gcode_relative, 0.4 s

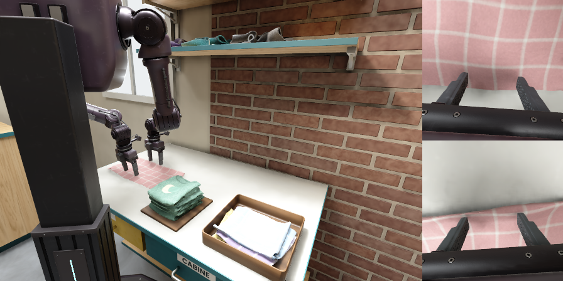R 456 -157 38, 0 0 -100, -68 -73 0, 76. L 341 -50 38, 11 -9 -99, -68 -74 0, 76. Base. Camera -668 -325 530, 94 -12 -32, -12 -99 1

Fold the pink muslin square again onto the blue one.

T1 G91 G1 X0.1 Y0.3 Z-19.2
T2 G91 G1 X-0.4 Y0.2 Z-19.0
